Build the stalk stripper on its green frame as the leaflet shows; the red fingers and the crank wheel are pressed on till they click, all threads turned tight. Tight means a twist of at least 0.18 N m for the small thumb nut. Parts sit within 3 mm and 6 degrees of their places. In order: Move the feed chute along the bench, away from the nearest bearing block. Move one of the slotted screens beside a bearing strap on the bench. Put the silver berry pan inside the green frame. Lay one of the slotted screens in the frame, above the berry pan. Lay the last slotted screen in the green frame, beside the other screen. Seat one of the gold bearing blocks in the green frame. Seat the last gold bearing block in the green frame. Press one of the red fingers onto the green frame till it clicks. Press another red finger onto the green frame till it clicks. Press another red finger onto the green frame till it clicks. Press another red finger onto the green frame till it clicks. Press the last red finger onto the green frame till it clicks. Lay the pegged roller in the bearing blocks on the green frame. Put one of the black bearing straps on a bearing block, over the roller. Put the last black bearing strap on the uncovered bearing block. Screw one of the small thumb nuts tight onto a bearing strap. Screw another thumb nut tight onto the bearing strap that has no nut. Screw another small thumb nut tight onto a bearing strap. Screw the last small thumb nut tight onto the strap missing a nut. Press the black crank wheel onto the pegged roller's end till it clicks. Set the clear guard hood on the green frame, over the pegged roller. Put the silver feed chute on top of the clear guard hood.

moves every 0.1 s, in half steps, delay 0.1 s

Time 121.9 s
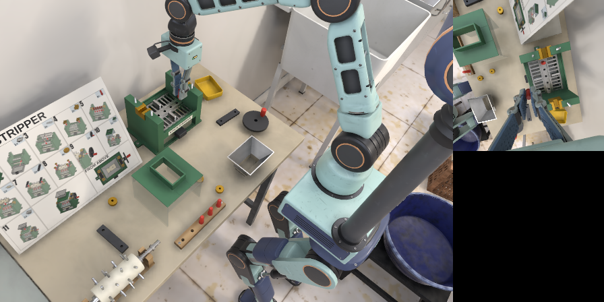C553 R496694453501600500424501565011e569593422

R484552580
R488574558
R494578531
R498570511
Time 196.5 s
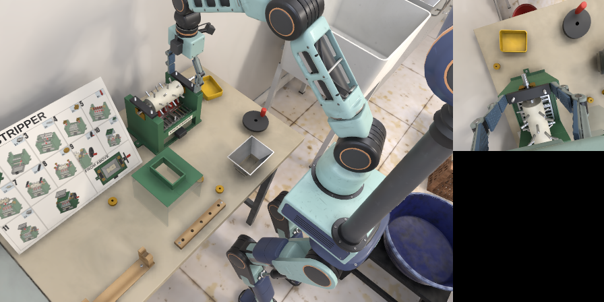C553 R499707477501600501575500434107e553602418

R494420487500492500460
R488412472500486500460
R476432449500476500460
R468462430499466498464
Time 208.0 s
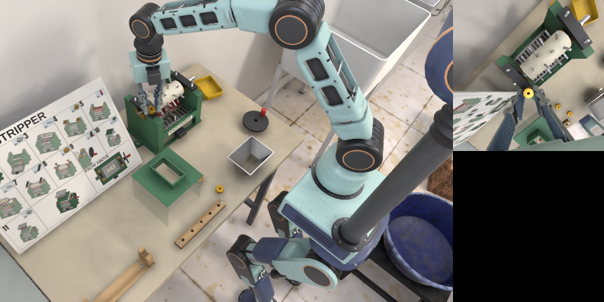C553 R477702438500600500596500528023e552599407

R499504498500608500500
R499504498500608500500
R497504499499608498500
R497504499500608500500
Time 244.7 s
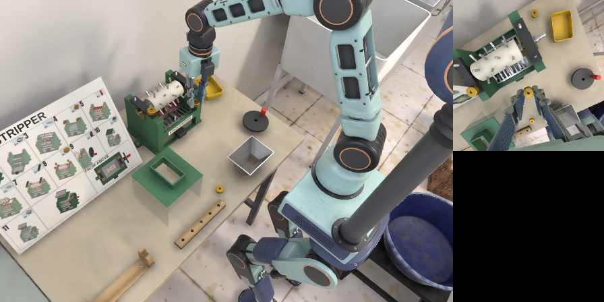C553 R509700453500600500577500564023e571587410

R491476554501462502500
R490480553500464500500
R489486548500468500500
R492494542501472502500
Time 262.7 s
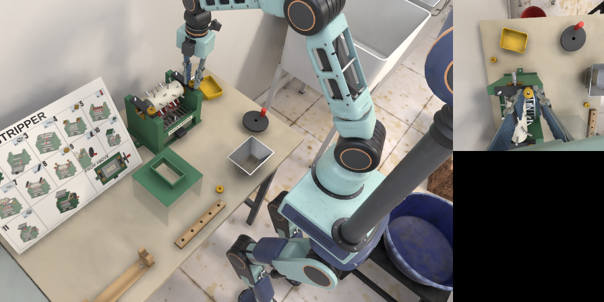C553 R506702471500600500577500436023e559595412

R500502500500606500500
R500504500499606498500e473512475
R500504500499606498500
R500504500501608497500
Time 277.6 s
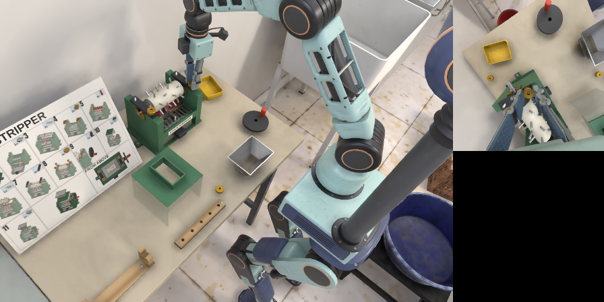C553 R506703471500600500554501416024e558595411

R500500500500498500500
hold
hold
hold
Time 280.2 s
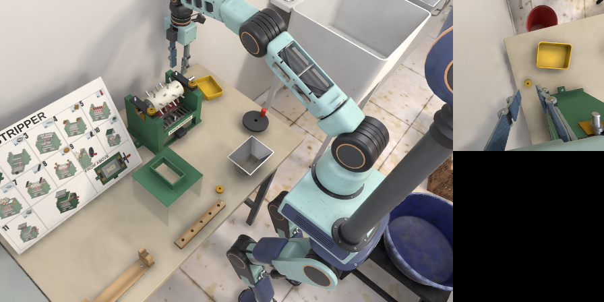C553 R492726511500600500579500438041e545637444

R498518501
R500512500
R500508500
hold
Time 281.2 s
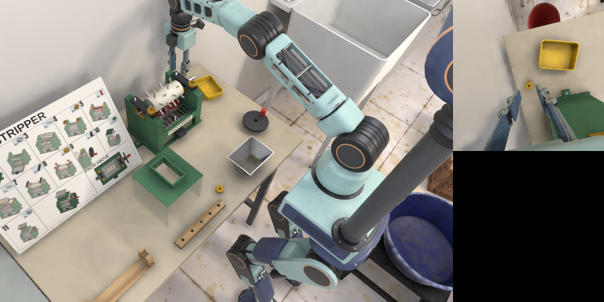C553 R492729512500600500579501439041e545637445

R501550497
R499544498502500499500
R500534500
R500524500
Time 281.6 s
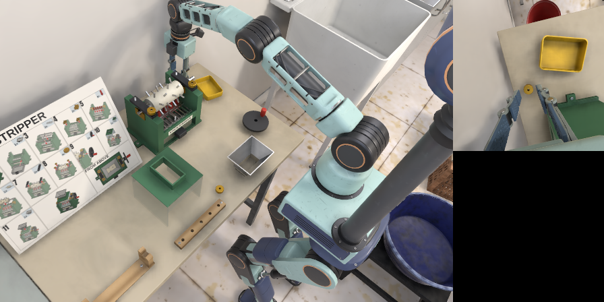C553 R492738511500600501579500439041e544641445

R500516500
R500510500
hold
R500502500
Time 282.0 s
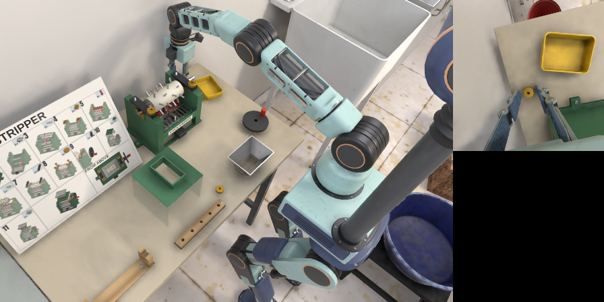C553 R492742511500600501579500439041e543644445

R500502500
R500502500500500500460
hold
hold
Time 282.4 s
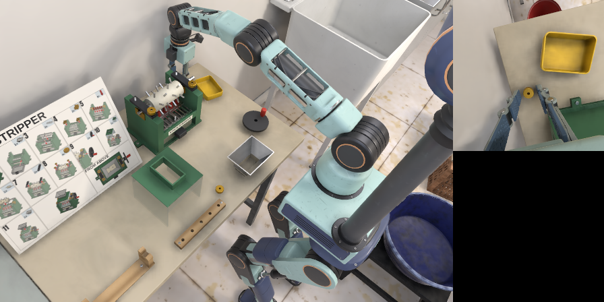C553 R492743511500600501579500439038e543644445

hold
hold
hold
hold
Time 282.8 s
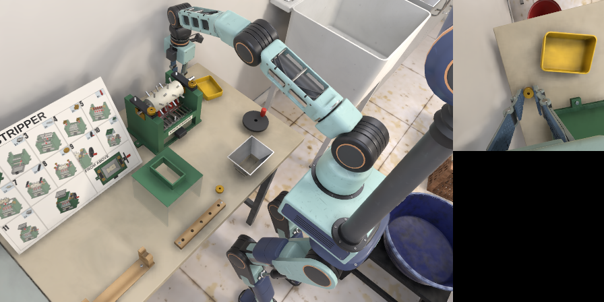C553 R492743511500600501579500439024e543644445

hold
R499472498
R501444497500498500500
R501414490500490500500
R499404481499482498500
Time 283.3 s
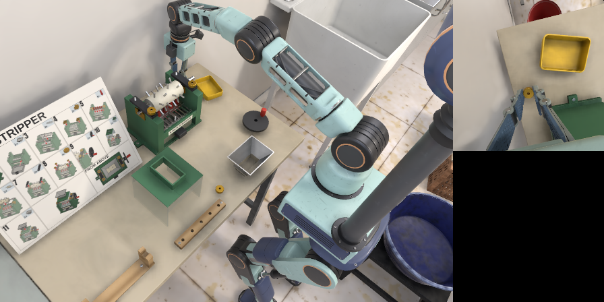C553 R492737511500600501579501439024e544640444

R498394475499474498500
R501398468499468498500
R501400466500466500500
R500402464500464500500
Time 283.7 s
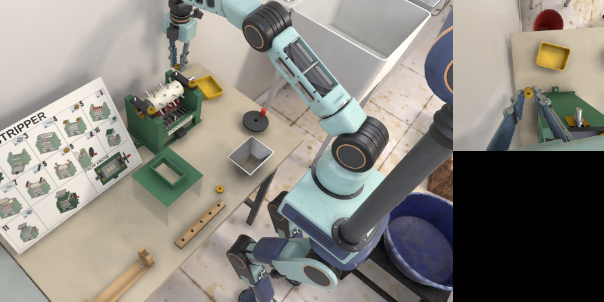C553 R492715506500600501589501455024e547626439

R500406464499464498500
R500414464499462498500
R499432462499462498500
R502452463499464498500
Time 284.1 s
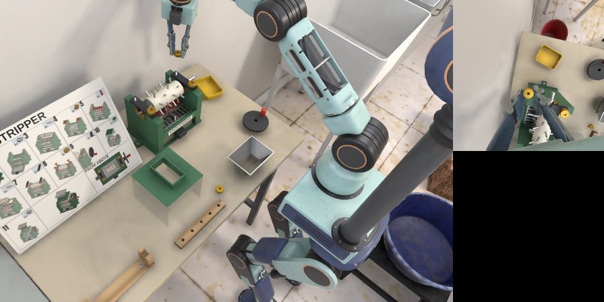C553 R492693497500600501599501485024e552612432

R500470464497464499500
R500480464500464500500
R500490464500462500500
R498500465500464500500
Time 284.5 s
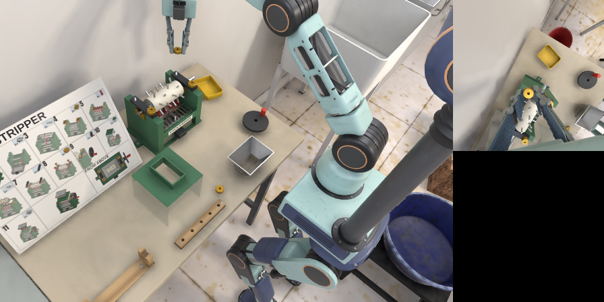C553 R492687490500600501600500509024e554607428

R498522472499472498500
R499540477499478498500
R501542487
R502532496500496500500
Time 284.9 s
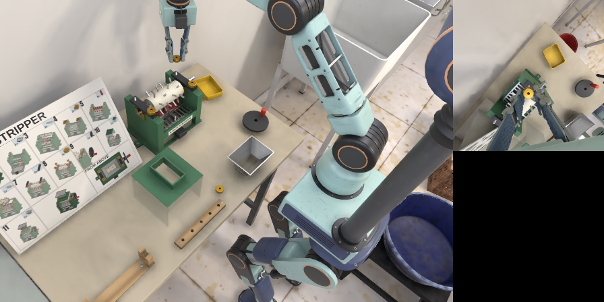C553 R492691483501600500595499531024e555604425

R500522500
R500514500
R500508500
R500504500
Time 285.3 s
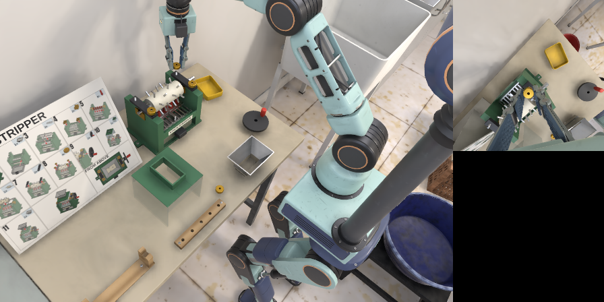C553 R492696483501600500594499533024e555605426

hold
hold
R500500500
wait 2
R500502500
R500506500501500502500
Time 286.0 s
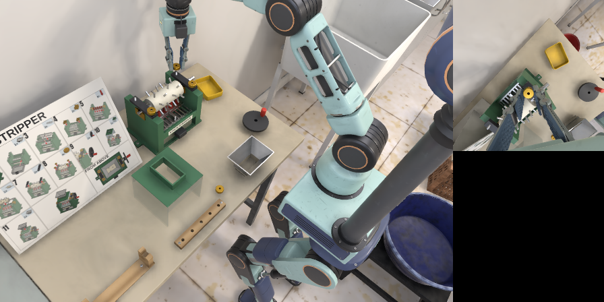C553 R492697483501600500594499533024e554605426

R502510499
R502512499
R499512498
R499512498
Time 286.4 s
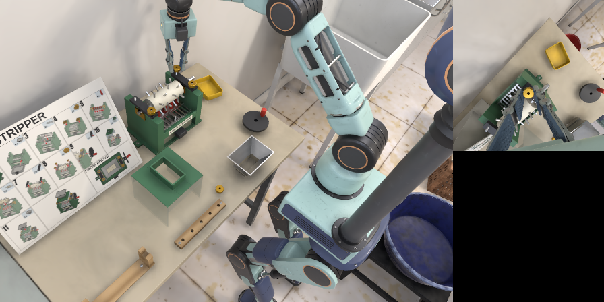C553 R492699483500600501594500533024e555605426

R500510500
R500510500
R500512500
R500512500
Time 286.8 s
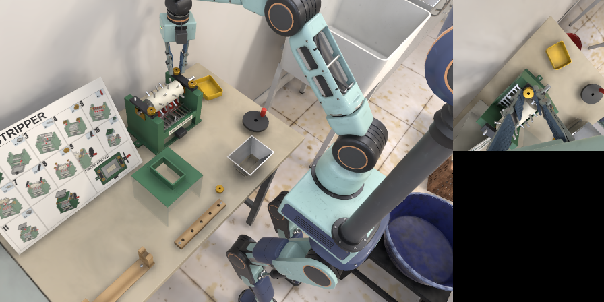C553 R492702483500600501594500533024e554606426

R498512501
hold
R498502501
hold
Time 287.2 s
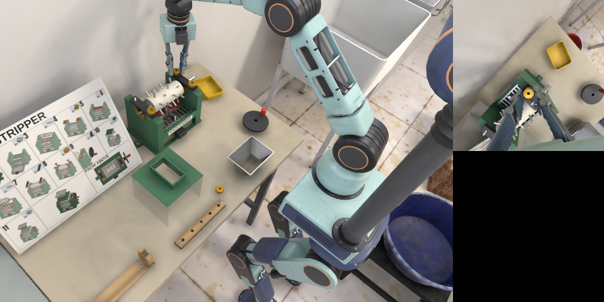C553 R492702483500600501594500533024e554606426

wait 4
R500500500
hold
hold
hold
R498502501500542500500
R498502501498582501500
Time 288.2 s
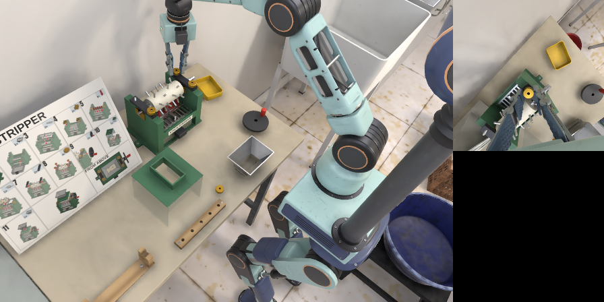C553 R492702483500600501594500533024e554606426

R498502501500596500500
R498502501500596500500
R498502501500598500500
R498502501500598500500
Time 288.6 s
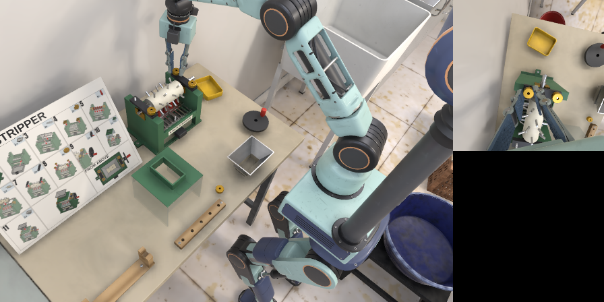C553 R492702483500600501595500467024e551606423

R498502501500596500500
R498502501499596498500
R498502501499598498500
R498502501500598500500
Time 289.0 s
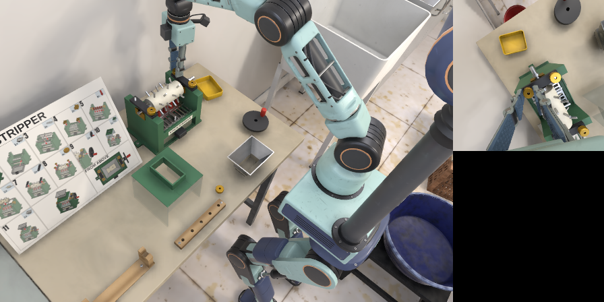C553 R492702483500600500539500408024e547608419

R498502501500596500500
R498504501500598500500
R498504501500598500500
R498504501500590500500
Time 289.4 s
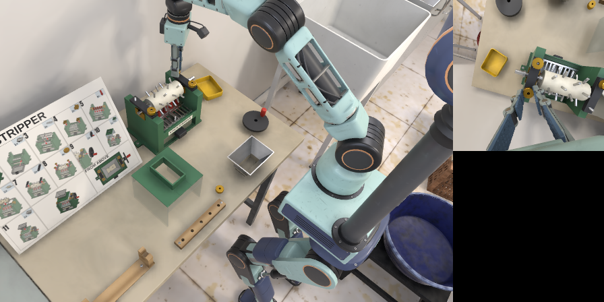C553 R492702483500600500476500403024e545609416

R498504501500556500500
R498504501500520500500
hold
hold
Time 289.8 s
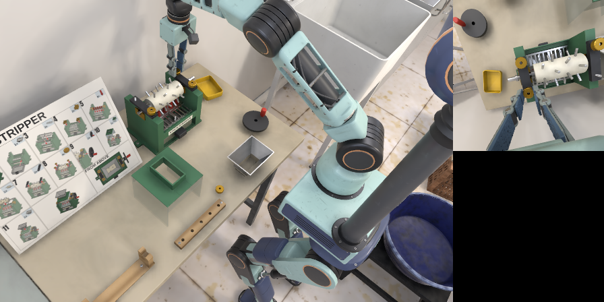C553 R492702483500600501437500422024e543611414

R500500500500500500500
hold
hold
hold
R498502501500452500510
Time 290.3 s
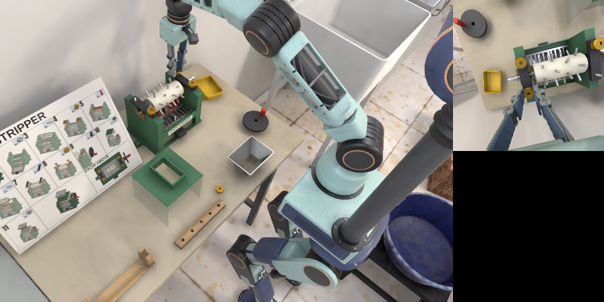C553 R492702483500600501437500422024e543610414

R498502501500406500500
R500502500500390500500
R500500500500390500500
R500500500501390502500
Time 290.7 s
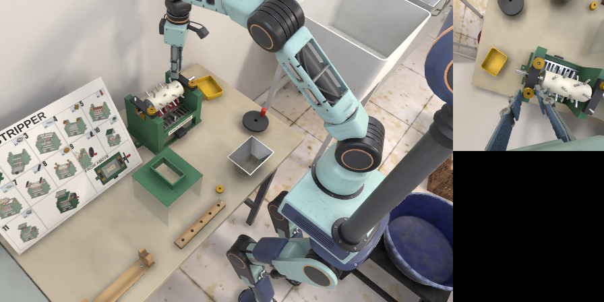C553 R492702483500600500497500400034e545609417

R500500500501388502500
R502500499500390500500
R500498500500390500500
R500498500500390500500
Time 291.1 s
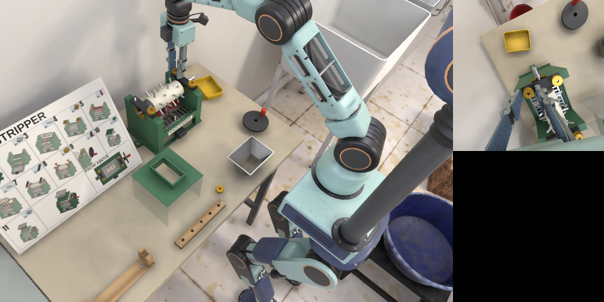C553 R492702483500600501580500440034e550607422

R501500502500390500500
R500500500500390500500
R500500500500390500500
R500500500501388502500
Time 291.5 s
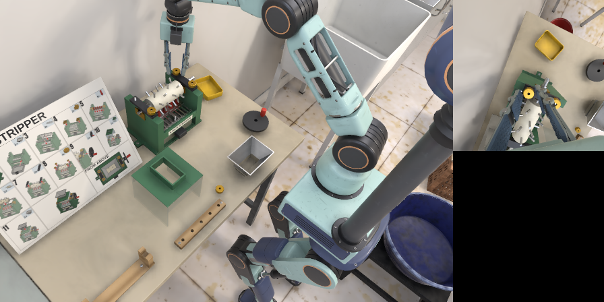C553 R492702483501600501598499519034e554606426

R500500500499390503500
R500500500500390500500
R500500500500390500500
R500500500500390500500
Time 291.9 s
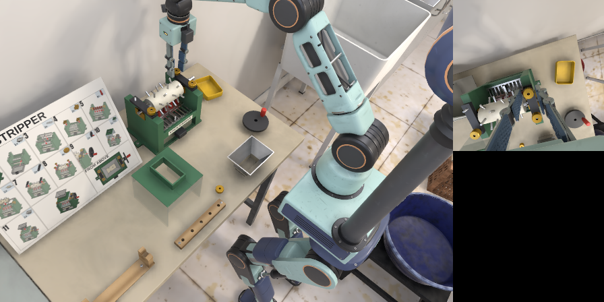C553 R492702483500600501560499580034e556605429

R501500502500390500500
R500500500500390500500
R500500500500390500500
R500498500501390502500
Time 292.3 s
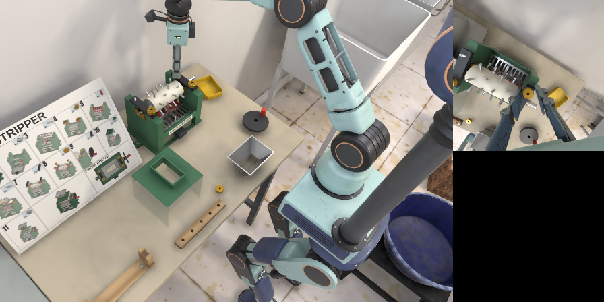C553 R492702483500600500481500598034e560606434

R500500500501390502500
R502500499500390500500
R500500500500390500500
R500500500501392502500
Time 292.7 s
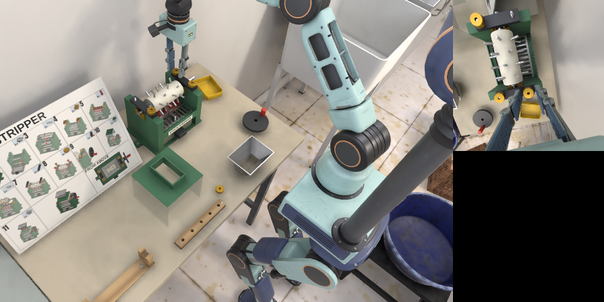C553 R492702483500600500409500542034e564607439

R503500501501390502500
R501500502500390500500
R500500500500390500500
R500500500500390500500
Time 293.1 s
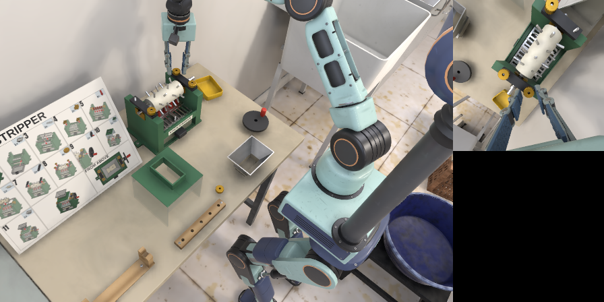C553 R492702483500600501404500471034e566608443

R500500500501404502480
R500500500500484500500
R500502500500566500500
R501500502500604500500
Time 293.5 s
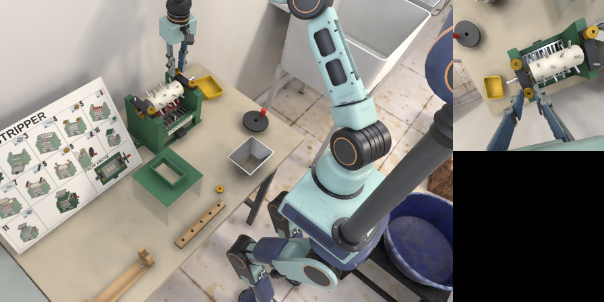C553 R492702482500600501415500447025e568609444

R501500502500612500500
R501500502499612498500
R501500502499612498500
R501500502499610498500
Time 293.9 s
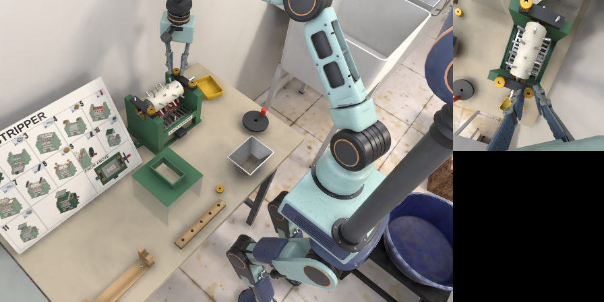C553 R492702482500600500402500518025e565608441

R500502500501610497500
R500502500501612497500
R500502500499610498500
R501502502499610498500
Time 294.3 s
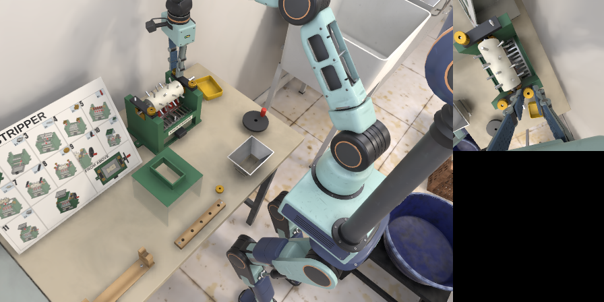C553 R492702482499600501457499590025e561606435

R498502501499610498500
R498502501499610498500
R498502501499610498500
R500502500498610501500
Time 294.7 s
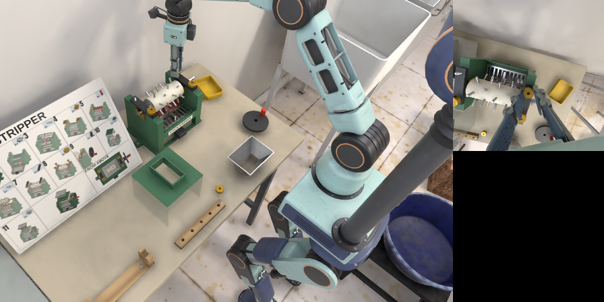C553 R492702483500600501528499596025e559606432

R500502500498610501500
R498502501499610498500
R498502501499610498500
R498502501500612500500
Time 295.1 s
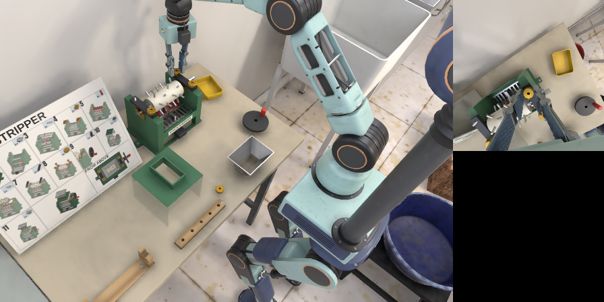C553 R492702483500600500590500544025e555606428

R498502501500610500500
R498502501500610500500
R498504501500612500500
R498504501499610498500
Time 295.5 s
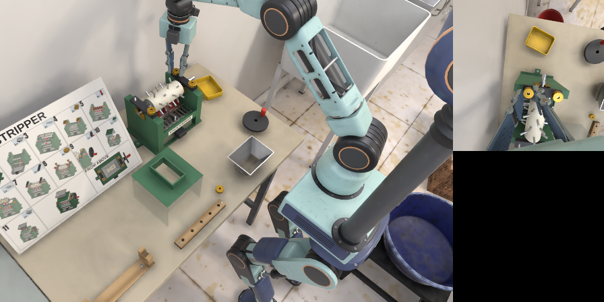C553 R492702483500600500592500462025e552606424

R498504501499608498500
R498504501501608497500
R498504501502612499500
R498504501500612500500
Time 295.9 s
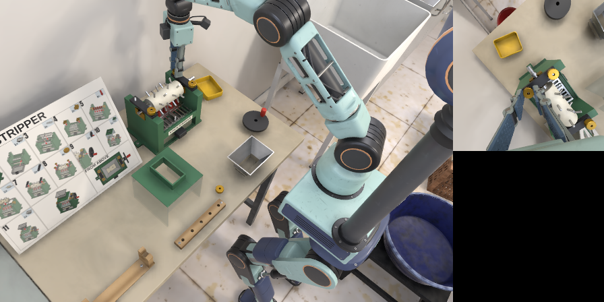C553 R492702483500600500534500406025e548608420

R498504501500610500500
R498504501499610498500
R498504501499602498500
R498504501500564500500
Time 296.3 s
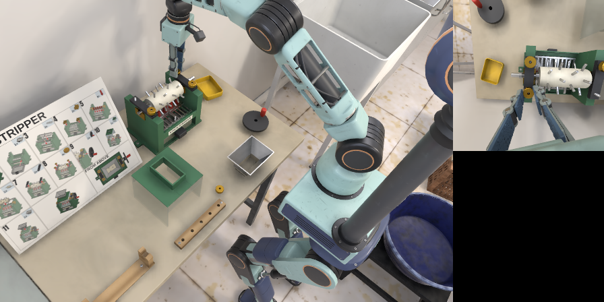C553 R492702483500600500453500412025e544610416

R498504501500524500500
hold
hold
R500500500500500500500
hold
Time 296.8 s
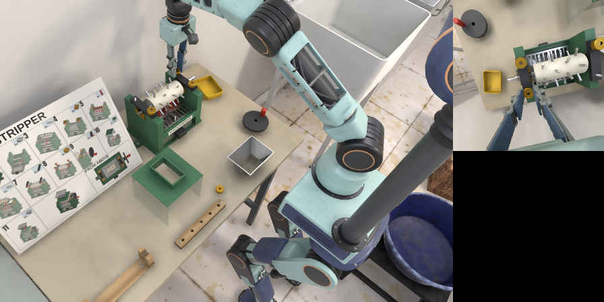C553 R492702483500600500437500422025e543611414

hold
hold
R498502501500452500510
R498504501501404502509
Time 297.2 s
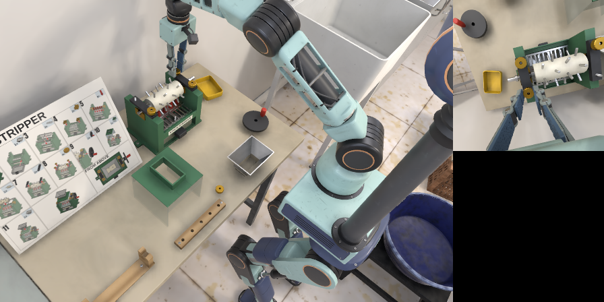C553 R492702483500600500440500420025e543611414

R500502500501390502500
R502500499500390500500
R500500500500390500500
R500500500500390500500
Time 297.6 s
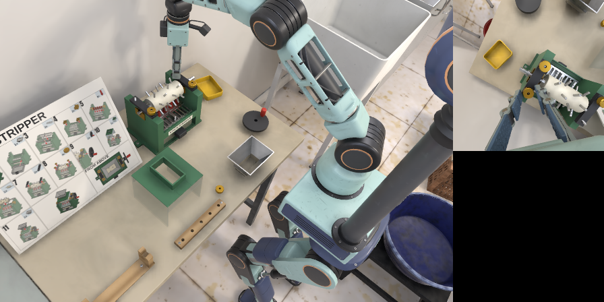C553 R492703483500600500529500404034e547608419

R500498500501390502500
R500498500501390502500
R500500500500390500500
R500500500500390500500
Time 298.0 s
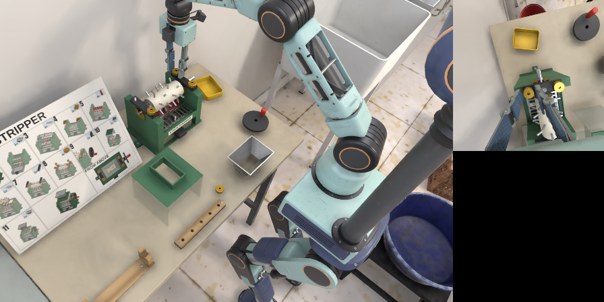C553 R492703483500600501586500448034e550607422

R500500500500390500500
R500500500500390500500
R500500500500390500500
R500500500501388502500
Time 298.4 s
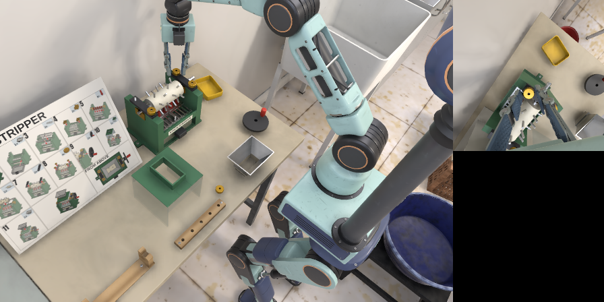C553 R492703483500600501596499529034e554606426

R500500500501388502500
R500500500500390500500
R500500500500390500500
R501500502500392500500
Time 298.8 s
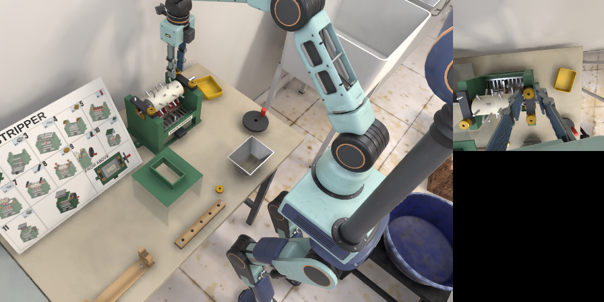C553 R492703483500600501532499595034e558606432

R503498501500390500500
R500500500500390500500
R500500500500390500500
R500500500501392502500
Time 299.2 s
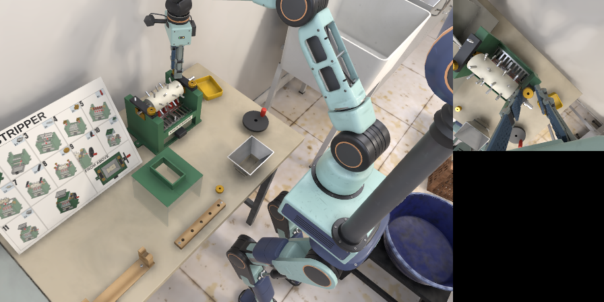C553 R492703483500600500461500592034e561606435

R500500500501390502500
R500500500500390500500
R500500500500390500500
R501500502501390502500
